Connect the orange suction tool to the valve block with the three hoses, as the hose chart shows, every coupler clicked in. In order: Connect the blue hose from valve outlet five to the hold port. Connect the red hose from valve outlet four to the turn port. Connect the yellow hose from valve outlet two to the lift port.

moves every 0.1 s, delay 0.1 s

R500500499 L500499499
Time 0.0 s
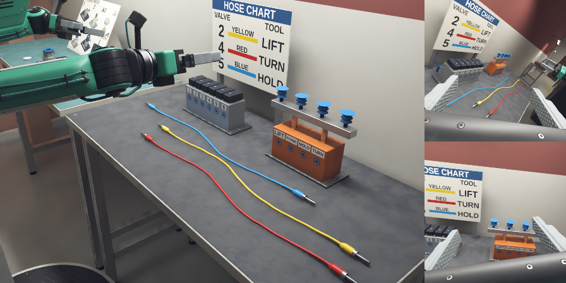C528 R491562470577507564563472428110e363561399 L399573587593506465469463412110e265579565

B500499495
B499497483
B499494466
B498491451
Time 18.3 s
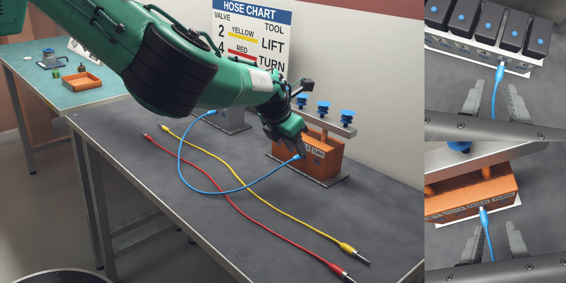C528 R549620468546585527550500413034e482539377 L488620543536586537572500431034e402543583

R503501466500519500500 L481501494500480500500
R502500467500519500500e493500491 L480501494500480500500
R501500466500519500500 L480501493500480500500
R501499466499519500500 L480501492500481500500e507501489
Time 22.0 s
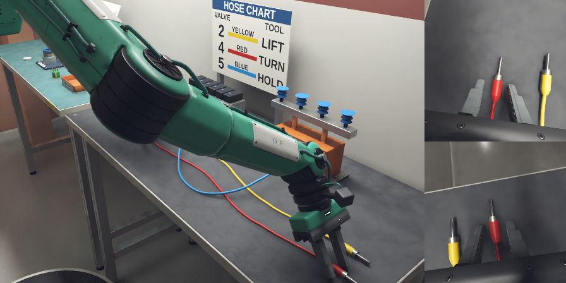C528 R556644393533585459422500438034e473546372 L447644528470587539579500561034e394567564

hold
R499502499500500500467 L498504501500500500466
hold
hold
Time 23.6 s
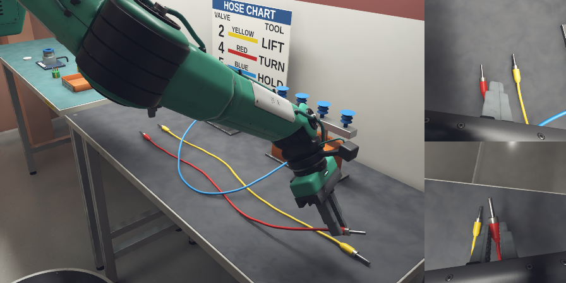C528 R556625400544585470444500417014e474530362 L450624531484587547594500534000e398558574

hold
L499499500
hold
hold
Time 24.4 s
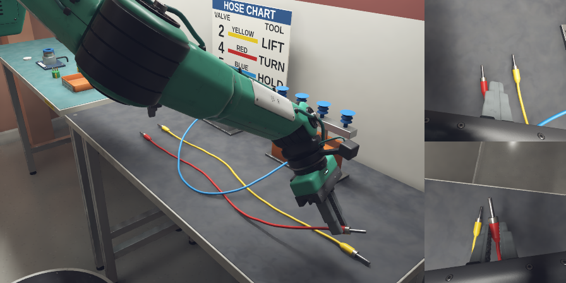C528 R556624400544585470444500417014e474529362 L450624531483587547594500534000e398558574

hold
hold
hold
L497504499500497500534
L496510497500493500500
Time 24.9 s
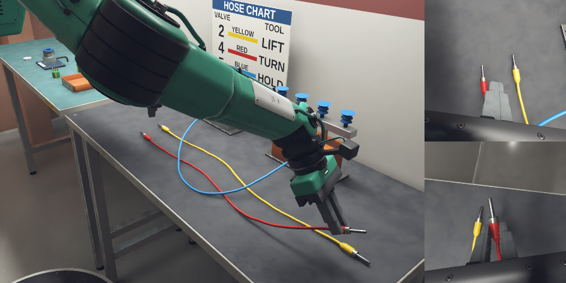C528 R556624400544585470444500417014e474529362 L450624531483587547594500534000e398558574

L494517495500489500500
L493522493500486500500
L492525494500486500500
L492525496500488500500
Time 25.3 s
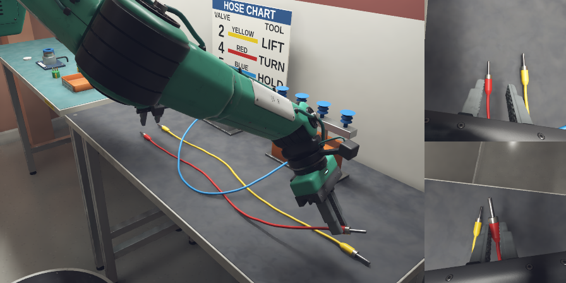C528 R556624400544585470444500417014e474529362 L449631529476587544588500548034e397562570

L492524501500492499500
L493522504
L495517504
L497511502500500500500
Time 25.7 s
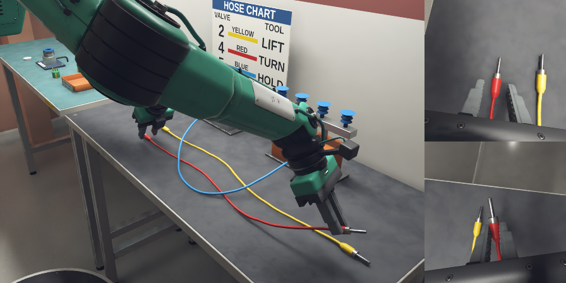C528 R556624400544585470444500417014e474529362 L446642529471587540581500558034e394567566

L499505501
hold
hold
hold
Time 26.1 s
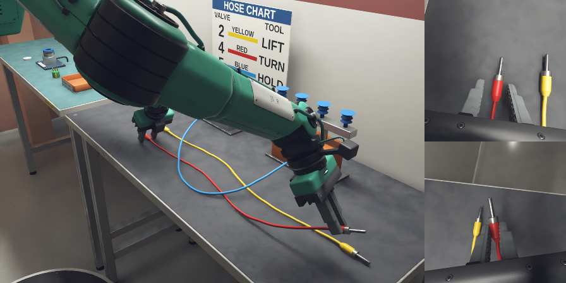C528 R556624400544585470444500417014e474529362 L446644529471587541581500558033e394567565

R499499500
L499503501499500500466
hold
hold
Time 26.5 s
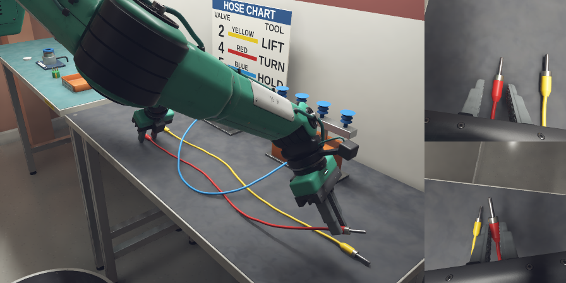C528 R556625400544585470444500417014e474529362 L446644529471587541581500558033e394567565

hold
hold
hold
L496499499
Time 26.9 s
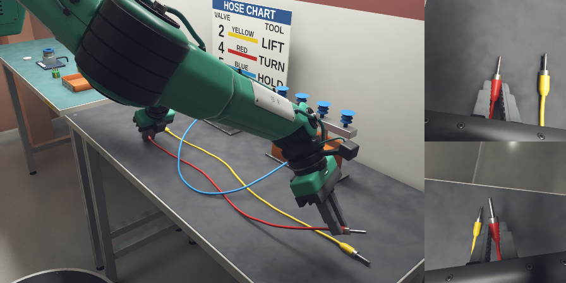C528 R556625400544585470444500417014e474529362 L446644530471587541581500558013e394567565

L497491500500501500500
L499480501500504500500
L503470503500509500500
L505466504500514500500
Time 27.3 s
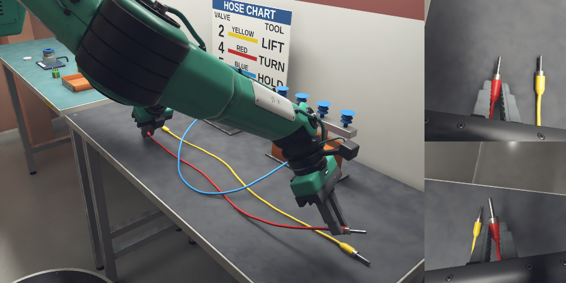C528 R556625400544585470444500417014e474529362 L446639530473587541584500555013e394566567

L506468504500516500500
L505473504500515500500
L504480503500511501500
L503486503500508500500
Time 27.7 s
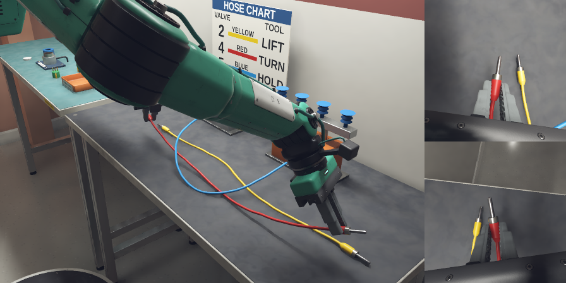C528 R556625400544585470444500417014e474529362 L449627531483587546593500536013e396560573

hold
hold
L498499500
hold
hold
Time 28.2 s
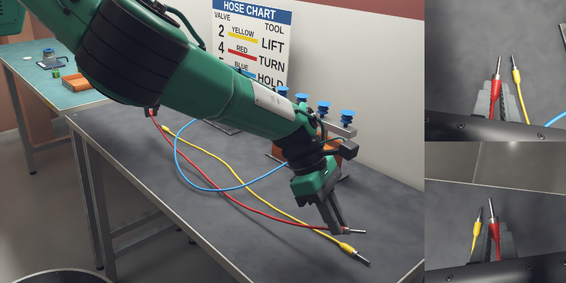C528 R556625400544585470444500417014e474529362 L450624532485587547595500531013e397557575

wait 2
R499502498500503500500
R499507495500506500500
R498514492500510500500
R498519490500513500500
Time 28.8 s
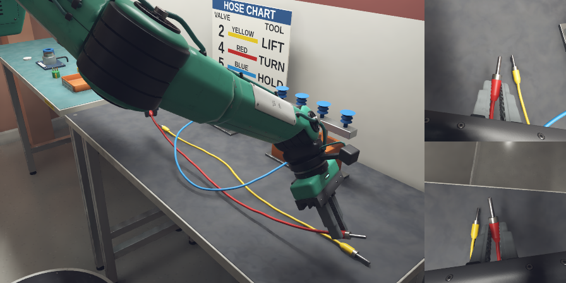C528 R556627399542585468440500420014e474531363 L450624532485587547595500531013e397557575

R498522489500515499500
R499522489500515499500
R498522492500511499500
R498522495500507500500
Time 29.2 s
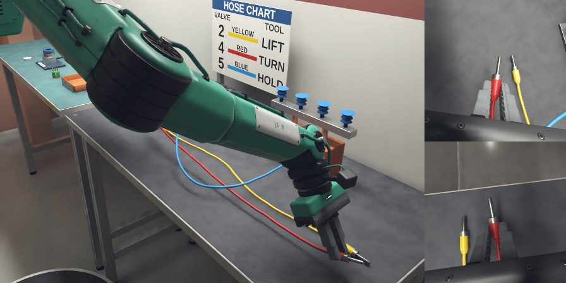C528 R556637394534585461424500435014e474540367 L450624532485587547595500531013e397557575

R498518497
R499511498
R500505499
hold
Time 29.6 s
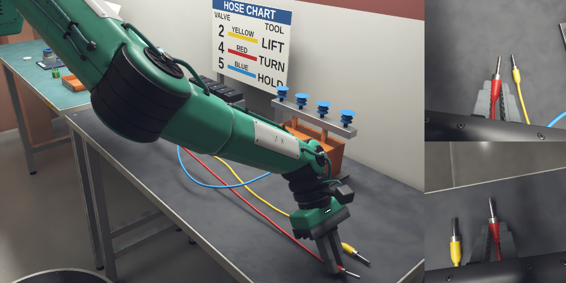C528 R556643394533585459422500438014e473545371 L450624532485587547595500531013e397557575

L499500501501500501500
hold
R499504499
L499499501
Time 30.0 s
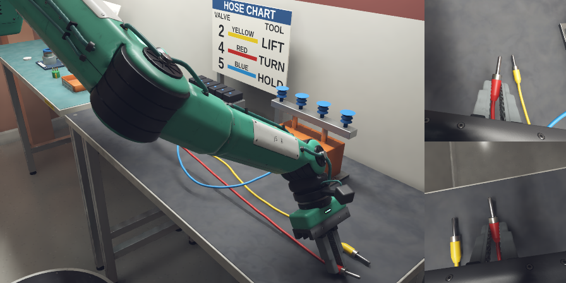C528 R556643394532585459422500438014e473546372 L450624531485587547595500531013e398557574

R499504499500500500514
R499504499500500500512
hold
hold
hold
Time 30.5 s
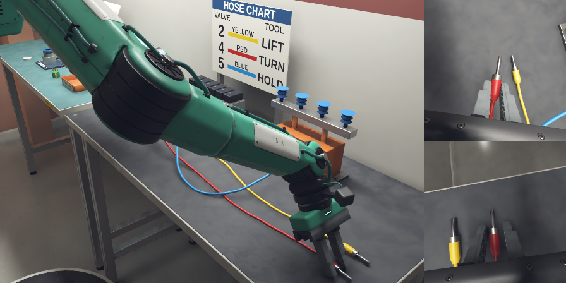C528 R556644394532585459421500438025e473546372 L450624532484587548595500531013e397557575

hold
R499493499500499500508
R499485500
R497476502
R494473505
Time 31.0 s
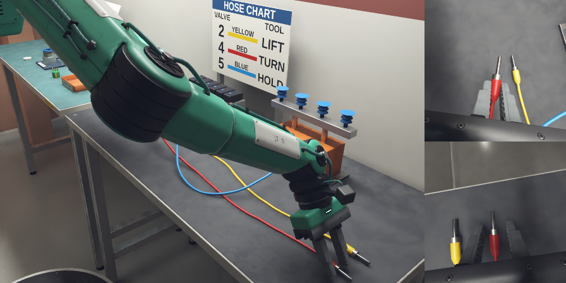C528 R556642393533585459422500437034e473544370 L450624532484587548595500531013e397557575

R493477507500501500500
R492485509
R494492506
hold
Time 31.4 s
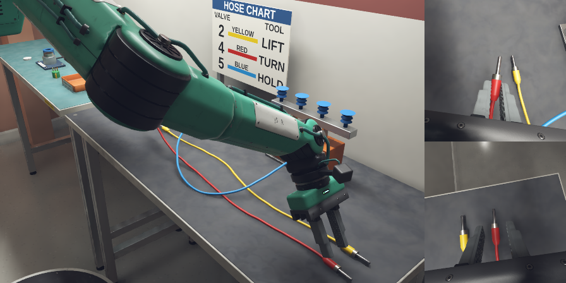C528 R554633396533585459422500438034e474539367 L450624532484587548595500531013e397557575

hold
hold
R497507504499502499500
R497517507499505499500
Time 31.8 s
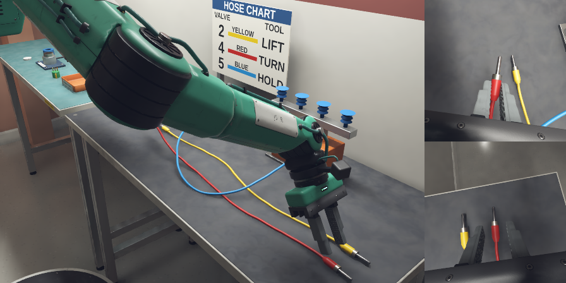C528 R554632396532585459421500438034e474538367 L450624532484587548595500531013e397557575

R499523505499505500500
R502522500500504500500
R501518497
R500512497
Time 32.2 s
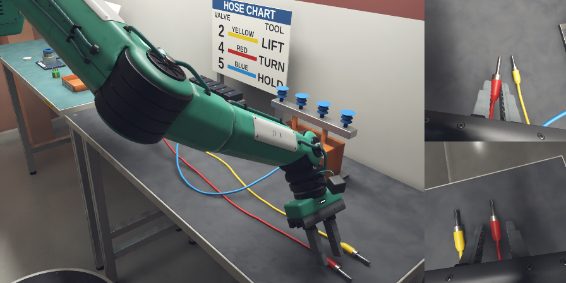C528 R554642398529585456417500444034e474546373 L450624532484587547595500531013e397557575

R499505499
hold
hold
hold
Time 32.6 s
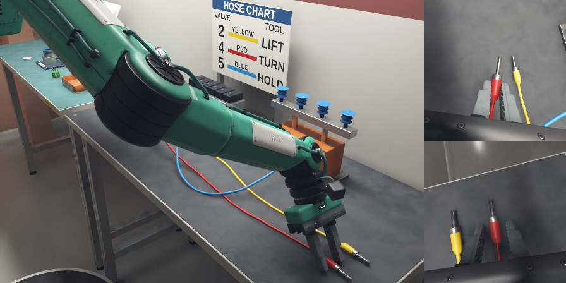C528 R554644397530585456417500444033e474548374 L449624532484587547595500531013e397557575

R499502500500500500467
hold
hold
R499502499
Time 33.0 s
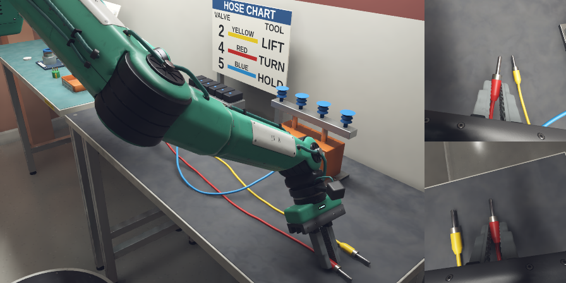C528 R554644397530585456417500444013e474548374 L449624532484587547595500531013e398557575

R499501499
R499493500500499500500
R499482501500497500500
R499471505500492500500
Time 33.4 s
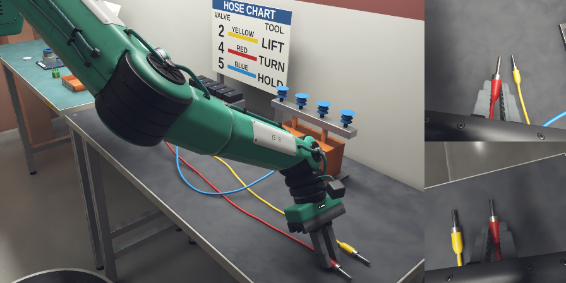C528 R554643398530585456418500443013e474548374 L450624532484587548595500531013e398557575

R498466510500486500500
R498467512500483500500
R499471512500483500500
R500479510500487500500
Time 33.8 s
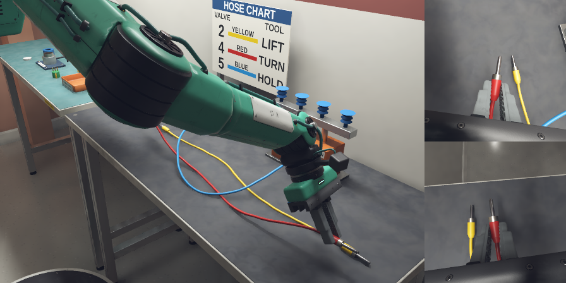C528 R554630401539585463431500428013e474538367 L450624532484587548595500531013e397557575

R499486508500491500500
R499492504500495500500
hold
R498498500
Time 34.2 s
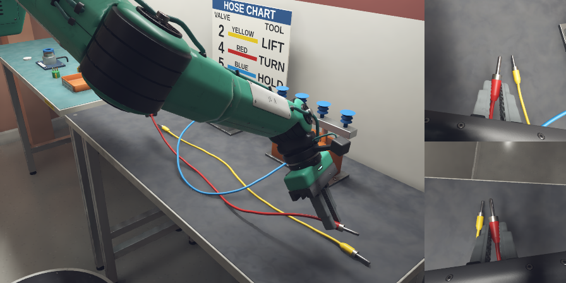C528 R554625404543585468440500420013e474532364 L450624532484587548595500531013e397557575

hold
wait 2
R498498505500497500500 L501499502500503500500
R498498510500493500500 L504499503500507500500
R497497517500488500500 L507498505500511499500
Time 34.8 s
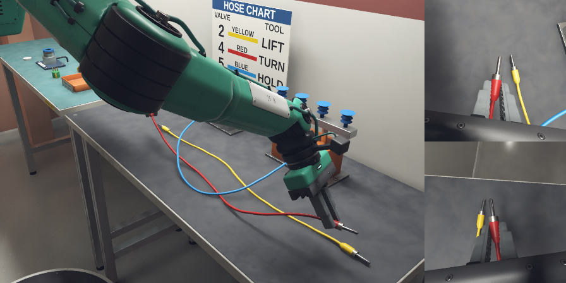C528 R554625405543585469442500418013e474532363 L450624532486587548596500528013e398557575

R496497523500484500500 L509498506499514499500
R494497527500482500500 L511497507499516500500
R494498527501481500500 L513497507500517500500
R495497527501481500500 L513498507500518500500
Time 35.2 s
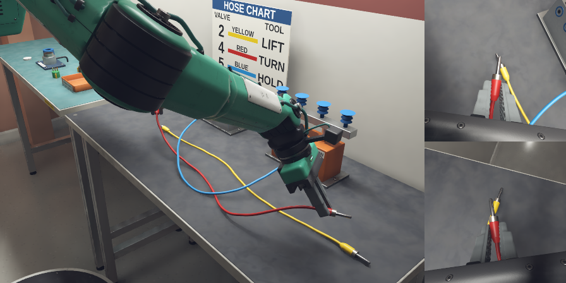C528 R553624415549585480462499407013e474531363 L455624534496587549600500508013e399553577

R494497527500481500500 L512498507500518500500
R494497528500481500500 L512497507500517500500
R494497528500482500500 L512497507500517499500
R494497528500482500500 L512498506500517500500
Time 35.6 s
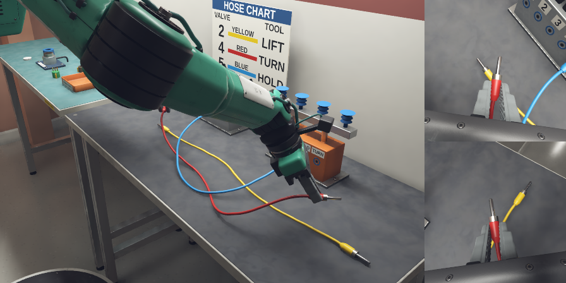C528 R551623426553585494490500401013e475531363 L461623537509587549598500482013e400549581

R493498528500481500500 L512497506500518500500
R493498528500481500500 L512497506499518500500
R493497527501481500500 L512497506499518500500
R493497527501481500500 L512498506500517500500e502486508
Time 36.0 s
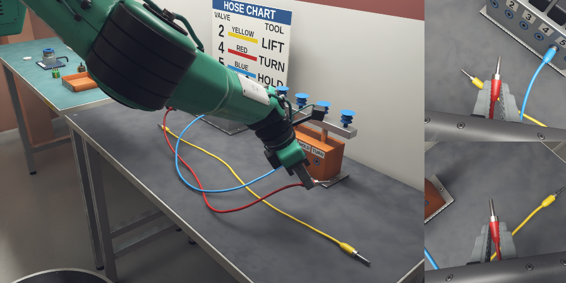C528 R549623438552585508517499401013e475532365 L467622540521587545590500457013e401544585

R493497527500481500500 L512497505500517499500
R493497528500481500500 L512497505500518499500
R493498527500482500500 L512498506500518500500
R495500529500482500500 L513498507499517500500
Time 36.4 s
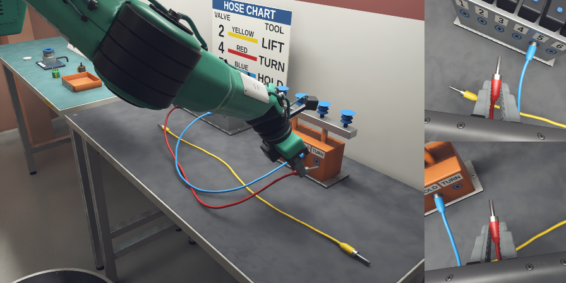C528 R547623450548585523543499410013e477532366 L472622542533586539576500435013e401538588

R498505529500483500500 L514498508499515500500
R503509524501488500500 L515499510500511500500
R506512516501494500500 L514501510500506500500
R505507508 L509500507
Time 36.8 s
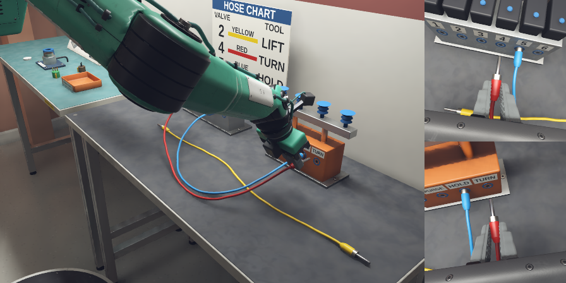C528 R547626460542585532561500421013e479536372 L479622545539587531562500422013e400535591

hold
hold
hold
R498499500
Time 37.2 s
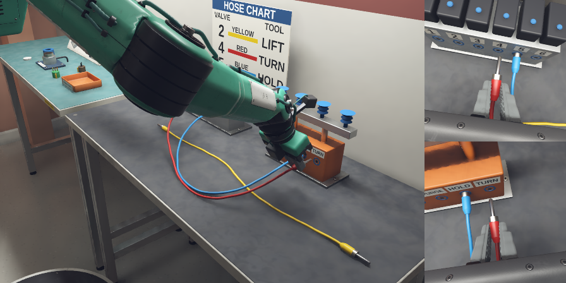C528 R548627462542585533561500421013e480538374 L481622546539587531562500421013e400535591

hold
R499500500
R499500500
L498499500
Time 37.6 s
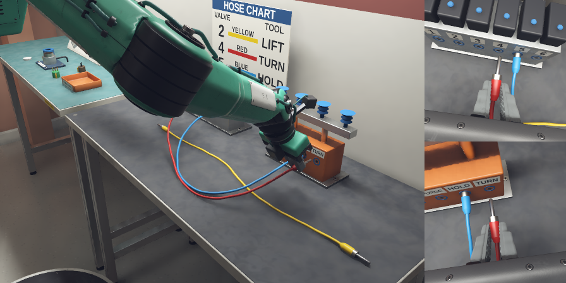C528 R548627462542585533561500421013e480538374 L481622547539587531562500421013e400535591

hold
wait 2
R499499501 L499501501
R501503503 L500508502500501500500
R503507505499499500500 L501515503
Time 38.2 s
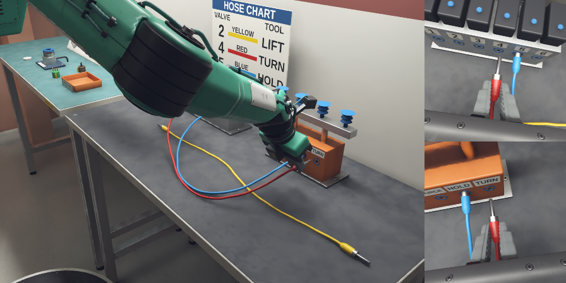C528 R549628462542585533561500421013e480538374 L481622547539587531562500421013e400535591

R506507506 L502519505500502500500e502508493
R508503507 L504518506e502507493
R507501507 L507511507500501499500e503504494
R506499506 L508503507
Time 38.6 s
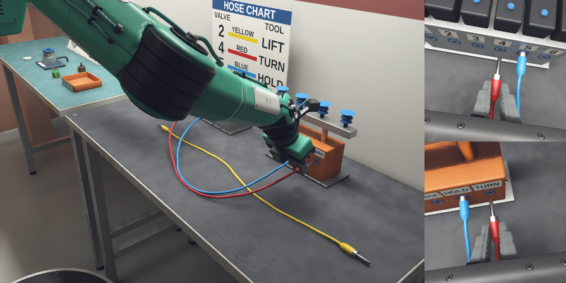C528 R551631464542585532562500421013e481541378 L482630549540587530560500420013e400538589

R505498504 L507499507
R503498504 L505498506
R501499503 L503499503
hold
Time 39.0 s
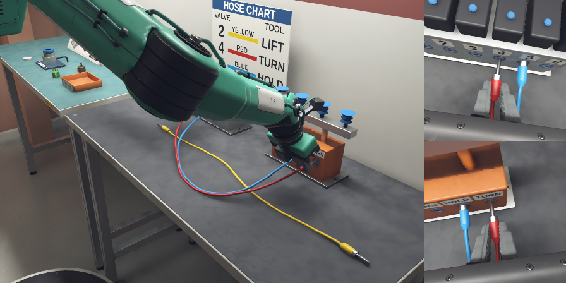C528 R554631466542585532562499421013e482542380 L485631551540586530560500420013e401538589

hold
L499498500
R499499501
R501499503 L502498502
R504499505 L505499504
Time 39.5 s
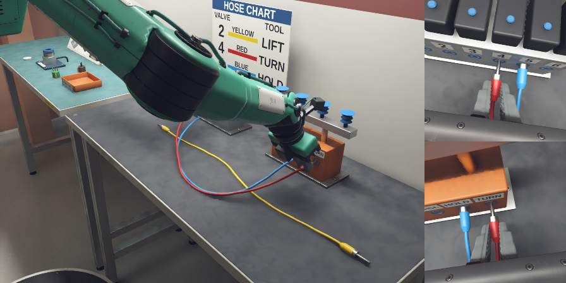C528 R555631466542585532562499421013e482542381 L486631552540587530560500420013e401538588

R505499507 L507499506
R507498508 L508499506
R508498509 L509499507
R508498509 L509499507
